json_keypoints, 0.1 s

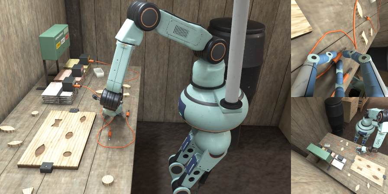R 426 30 840, 4 -75 -67, -84 -39 39, 19, tips 0 -17 146, 16 9 146, -16 9 147. Base. Camera 314 1182 1529, -3 -88 -47, -100 2 3
{"arm": {"points": [421.5, 119.8, 919.5, 442.5, 38.0, 832.0, 409.4, 22.7, 847.2], "thumb": [0.0, -17.1, 146.1], "index": [15.7, 9.1, 146.5], "middle": [-15.6, 8.9, 146.7]}, "base": [0.0, 0.0, 0.000]}

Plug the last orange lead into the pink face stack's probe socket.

{"arm": {"points": [421.1, 120.0, 917.9, 442.4, 38.4, 830.1, 408.7, 22.8, 845.7], "thumb": [0.0, -17.7, 146.9], "index": [15.2, 9.1, 147.1], "middle": [-15.5, 9.0, 147.0]}, "base": [0.0, -0.1, 0.000]}
